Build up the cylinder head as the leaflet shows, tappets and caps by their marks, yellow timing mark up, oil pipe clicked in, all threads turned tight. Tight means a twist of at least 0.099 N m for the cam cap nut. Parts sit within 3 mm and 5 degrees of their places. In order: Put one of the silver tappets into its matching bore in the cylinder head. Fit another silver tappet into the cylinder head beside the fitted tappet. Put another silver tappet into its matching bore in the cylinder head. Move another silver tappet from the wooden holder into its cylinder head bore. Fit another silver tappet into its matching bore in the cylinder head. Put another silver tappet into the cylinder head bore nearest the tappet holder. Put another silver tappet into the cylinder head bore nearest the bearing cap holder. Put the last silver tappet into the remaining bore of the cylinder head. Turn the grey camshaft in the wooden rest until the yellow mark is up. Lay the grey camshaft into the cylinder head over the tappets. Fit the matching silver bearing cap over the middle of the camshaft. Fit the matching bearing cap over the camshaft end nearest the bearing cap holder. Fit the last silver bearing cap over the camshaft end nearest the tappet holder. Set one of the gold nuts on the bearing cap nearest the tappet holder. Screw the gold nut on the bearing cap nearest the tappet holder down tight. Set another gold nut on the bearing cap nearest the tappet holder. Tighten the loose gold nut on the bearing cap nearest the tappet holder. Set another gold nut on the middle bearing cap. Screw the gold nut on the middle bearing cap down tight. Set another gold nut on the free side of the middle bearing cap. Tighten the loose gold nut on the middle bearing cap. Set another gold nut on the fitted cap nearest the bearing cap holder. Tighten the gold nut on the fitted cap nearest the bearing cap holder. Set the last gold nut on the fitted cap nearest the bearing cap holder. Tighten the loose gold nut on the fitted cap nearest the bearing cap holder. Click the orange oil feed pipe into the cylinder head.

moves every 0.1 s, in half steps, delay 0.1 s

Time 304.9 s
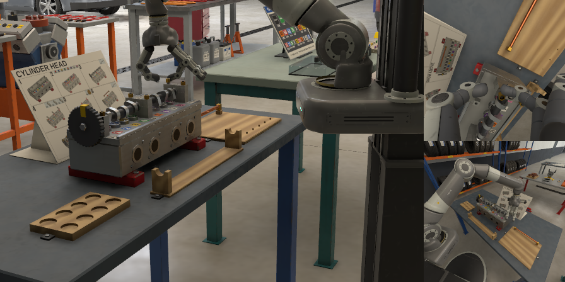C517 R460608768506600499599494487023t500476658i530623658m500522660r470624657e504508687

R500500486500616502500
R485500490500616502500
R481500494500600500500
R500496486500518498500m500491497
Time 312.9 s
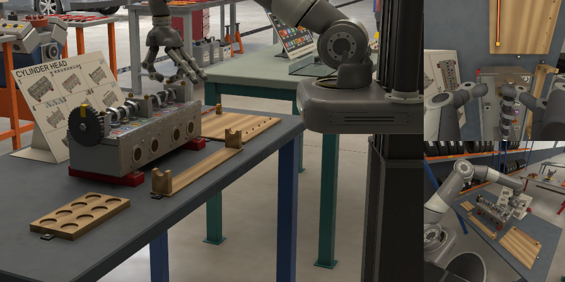C517 R462608767504600497574495432026t500476658i530623658m500525661r470625657e500512683

R483500490500572500500
R509494477500480500500m500491497e514472483
R532492481500412500500m500492497e535446496
R537492512500392500500m500496498
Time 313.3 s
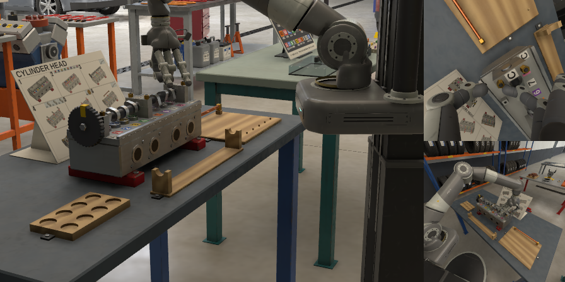C517 R461608764503600496551495414024t500476658i530623658m500523661r470625657e499512680

R512500534498390500500m500499500
R471508527498388500500m500502501
R457508509500424500500
R481504492502514498500
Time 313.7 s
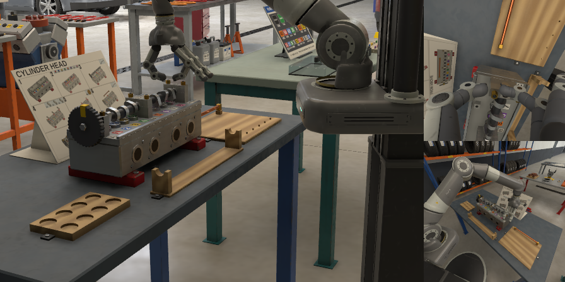C517 R463608768505600498598495483021t500476658i530623658m500520660r470625657e505506687

R506502487502588500500
R506500487500614502500
R494500485498616502500
R479500490500616500500
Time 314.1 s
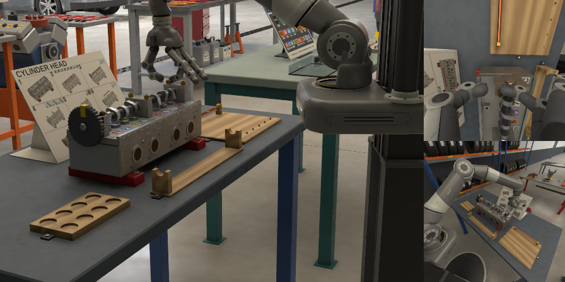C517 R462608768505600497582495442024t500476658i530623658m500523660r470625657e502510685

R479500488500578500500m500495498
R504496478500488500500m500491497
R527494475500420500500m500492497
R524494487500402500500
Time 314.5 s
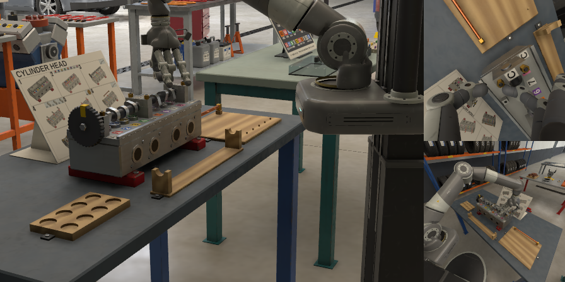C517 R460608764503600495550494414025t500476658i530623658m500524660r470625657e499512681

R509500505500404500500m500499500
R501502510500408500500m500502501
R500500504500410500500
R500504498500410500500
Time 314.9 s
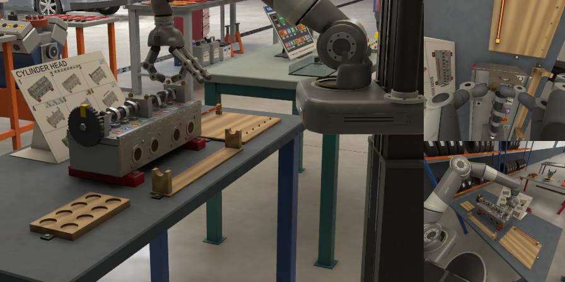C517 R464607764505600498595495470021t500476658i530623658m500520659r470625657e505505683

R500508500500422500500
R498506500500460500500
R500500498500490500500
hold
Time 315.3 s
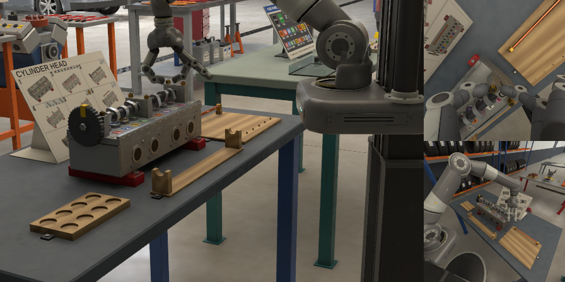C517 R464608763505600501597495524022t500476658i530623658m500522660r470625657e509501685

hold
Rt500505500m500495500
hold
Rt500505500m500495500
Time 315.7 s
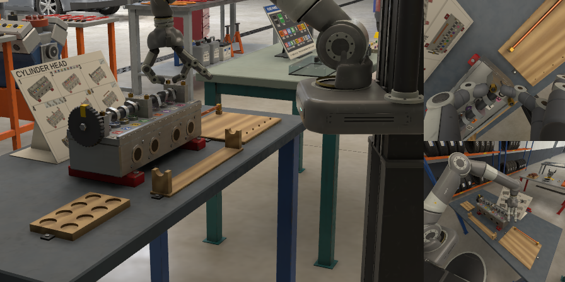C517 R464608763505600501597495524019t500478658i530623658m500520660r470625657e509501685

Rt500501500m500495500
Rt500498500m500495500
Rm500495500
Rt500504498i500500499m500494497r500498502
Rt500510495i500497502m500487492r500494505
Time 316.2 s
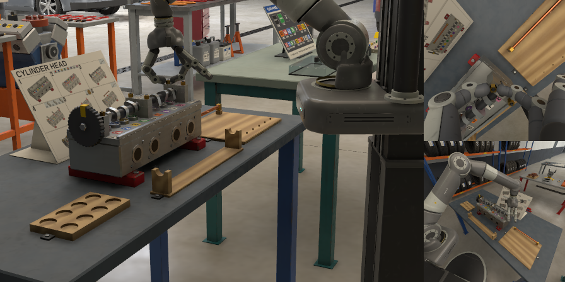C517 R464608763505600501597495523013t500479658i530623658m500514661r470625657e509501685

Rt500515492i500494505m500480486r500493506
Ri500493505r500493506
R500500500500514500500t500514493i500494504m500479487r500492506
R500500500500546500500t500514493i500496503r500492506
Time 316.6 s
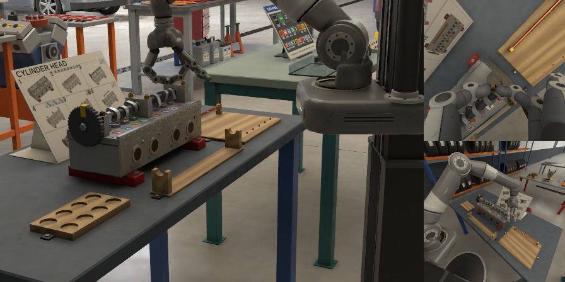C517 R464608763505600501597495522008t500481657i530612668m500513659r470618663e508502685

R500500500500572500500i500499501r500492506
R500500500500580500500r500492505
R500500498500582500500
R500502498500582498500r500497502
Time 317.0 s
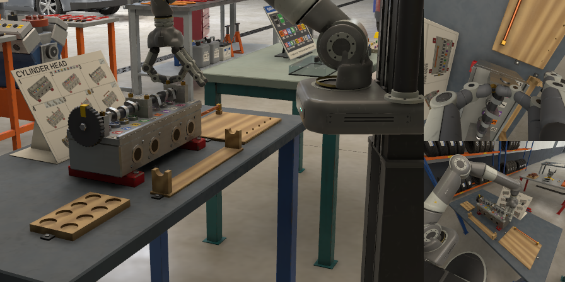C517 R464608763504600498595495468006t500483657i530608670m500512659r470607670e504506682

R498502498500580498500i500499500r500496502
R498502500500580500500
R498502500500572500500
R500502500500546500500i500496502r500496502e494508497
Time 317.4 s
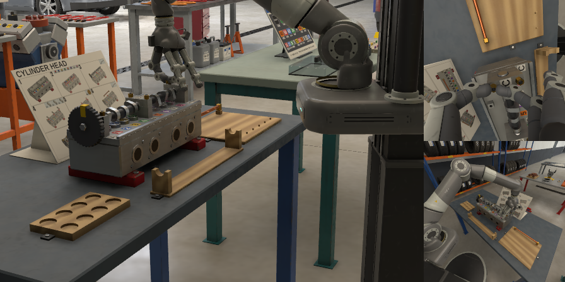C517 R464608763503600496564495423007t500482657i530607671m500513659r470603673e501510680

R498504498500522500500i500494504m500478486r500496502
hold
Ri500495502r500497501
Ri500499500r500497501
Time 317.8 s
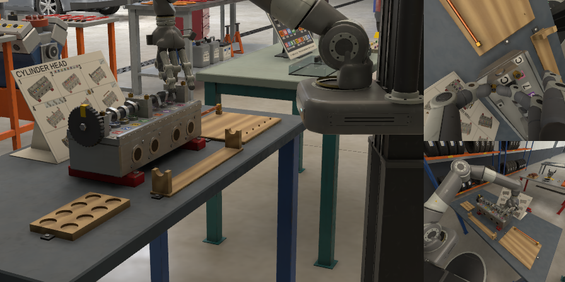C517 R464608763502600496545495411007t500482657i530602674m500513660r470599675e500511679

hold
Rt500508495i500501500m500486492
Rt500501499m500497499r500501500
R498502498t500499500i500499501m500501500
Rt500497500m500503500
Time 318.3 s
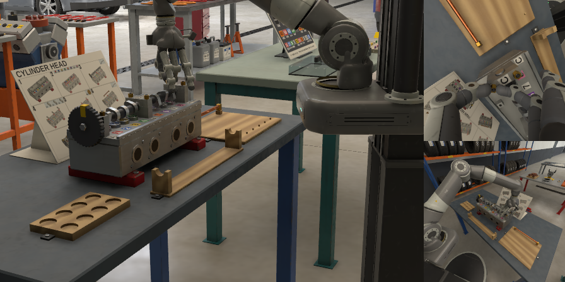C517 R464608763503600496545495411008t500482657i530601674m500513660r470597676e500511679

R498492500500498500500t500496500m500504500
R500472502500490500500t500493500i500504498m500507500r500505497
R505460507502474502500t500495500i500512492m500507500r500515491
R510468517504446502500t500497501i500512492m500505500r500520487
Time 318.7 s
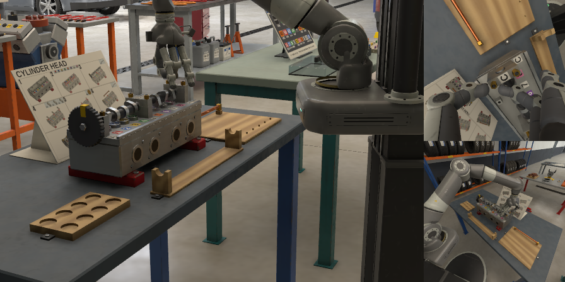C517 R464604763502600496550495414018t500477657i530603673m500519660r470600674e501509679

R513478526504422504500t500500501i500511492m500502500
R515484528503412506500i500513490r500514490
R517484526503410506500i500512491r500509493
R515482524503410506500r500506495
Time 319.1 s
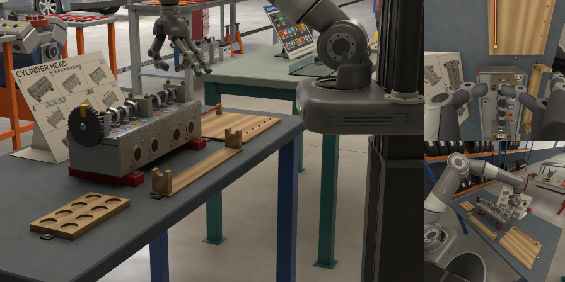C517 R467599769500600500590500457023t500476658i530618663m500522660r470620661e508502683

R513484526501412508500
R515486528499412508500i500502498
R517484528499412508500r500501499
R515484526497416508500
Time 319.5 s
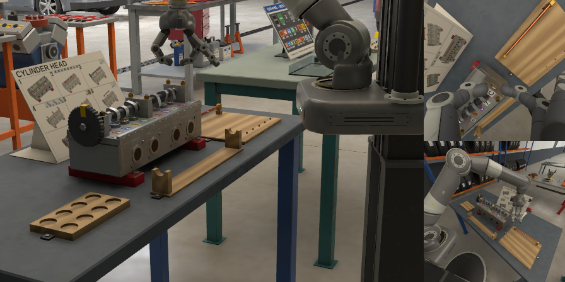C517 R470596775495600498597506525023t500476658i530624658m500522660r470624658e516497691

R511486523497428506500
R508492519498448504500
R505496509498468502500
R502498502500486502500
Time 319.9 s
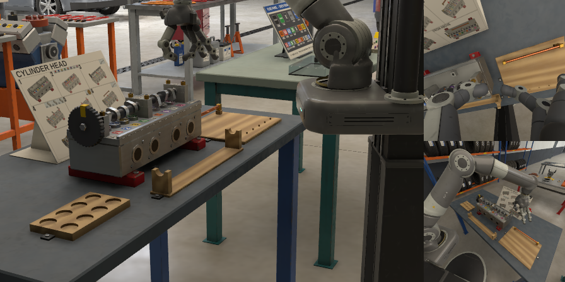C517 R472593779493600493572510569023t500476658i530625657m500522660r470624657e522497700

hold
hold
hold
Rt500498502i500499501m500501502r500499501
Rt500487512i500493506m500513511r500493506
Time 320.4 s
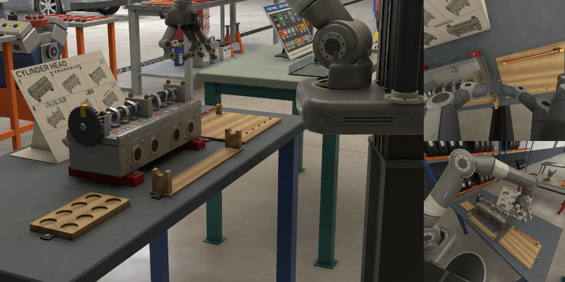C517 R472593779492599493571510570023t500476658i530625657m500522660r470624657e523496701

Rt500465521i500481514m500537520r500481514
Rt500448518i500472518m500557516r500472518
Rt500448508i500473515m500554506r500473515
Rt500460499i500482509m500534499r500482509
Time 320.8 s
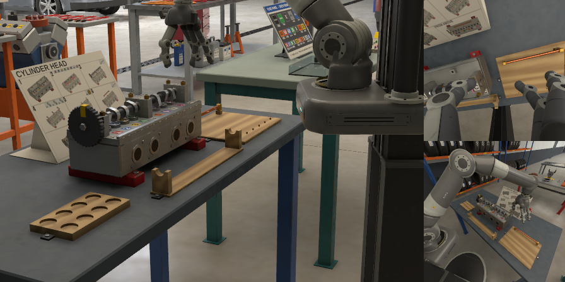C517 R472593779492599493571510570104t500439680i530604672m500566681r470603672e523496701

Rt500477496m500515497
Rt500489497m500505499
hold
R502502502500496500500t500505499i500492500m500494500r500493500
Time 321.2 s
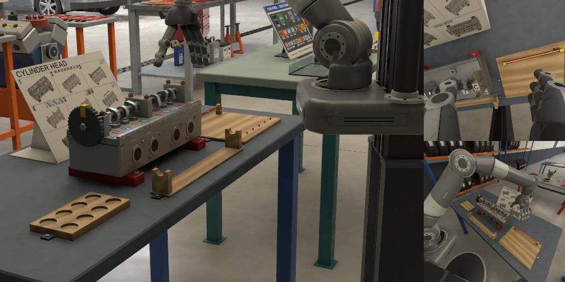C517 R472593779492599493571510570152t500408677i530591678m500590678r470591678e523496701

R505508509500488500500t500511499i500487500m500488500r500488500
R507514513500482500500i500488500m500489500r500488500
R506516515500482500500t500509499i500489499m500490499r500489499
R508518517500478500500t500508500i500488500m500489500r500489500
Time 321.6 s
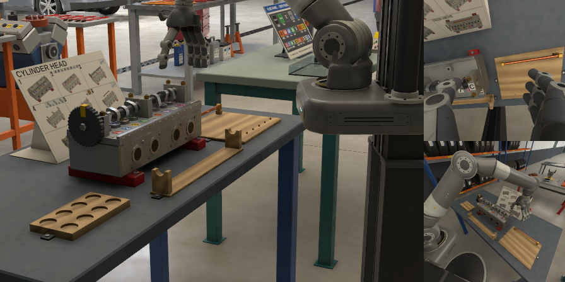C517 R473595781493599492564510576137t500418676i530578678m500578678r470578678e523498703

R511524523500468500500t500508500i500488500m500489500r500489500
R513528528500462500500t500507500i500487500m500488500r500488500
R515530528500462500500t500507500i500488500m500489500r500488500
R513530528500460500500t500507500i500488500m500489500r500488500
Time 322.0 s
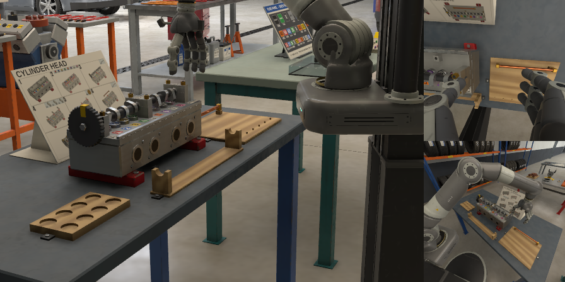C517 R476601787496599491543510590115t500427676i530563678m500565678r470564678e523502709

R515532530500458500500t500508500i500488500m500488500r500488500
R517532532500458500500t500509500i500488500m500488500r500488500
R515534530500458500500t500510500i500488500m500488500r500488500
R515534530500458500500t500511500i500488500m500488500r500488500
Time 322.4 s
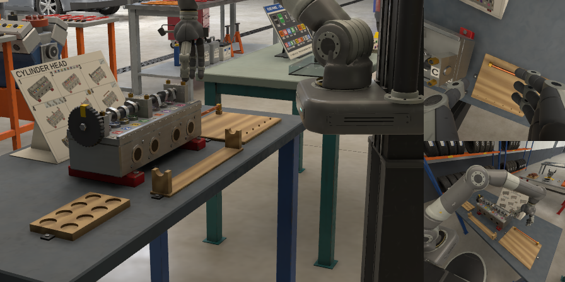C517 R479608793499599489511511599093t500435676i530549678m500551678r470550678e524508716

R515532530500458500500t500511500i500488500m500488500r500488500
R517532532502458500500t500511500i500488500m500488500r500488500
R517532532502458500500t500510500i500488500m500488500r500488500
R515532530500458500500t500511500i500488500m500488500r500488500
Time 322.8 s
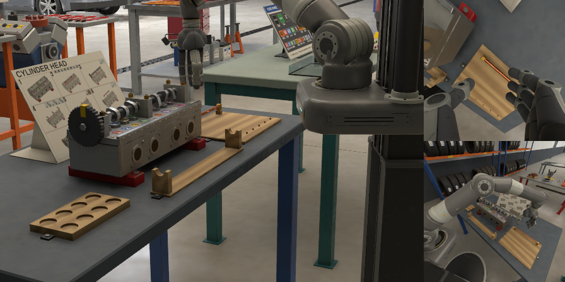C517 R483615800503599490478510597067t500447676i530535678m500537678r470536678e525516723

R515534530500458500500t500512500i500494500m500488500r500489500
R515534530500456500500t500512500i500495500m500494500r500495500
R515532530500456502500t500512500i500496500m500495500r500496500
R515532530502460502500t500513500
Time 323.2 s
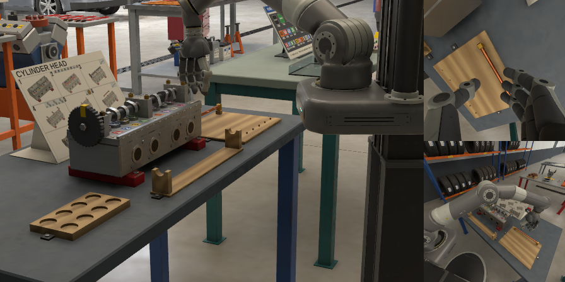C517 R486623807506599491447511584043t500459676i530526678m500526678r470526678e526524730

R515530528502462500500t500513499
R513528526500462500500t500507498i500496499m500496499r500495499
R511528525500464500500t500503500i500499500m500499500r500499500
R511526523502468500500t500505498i500498499m500497499r500497499
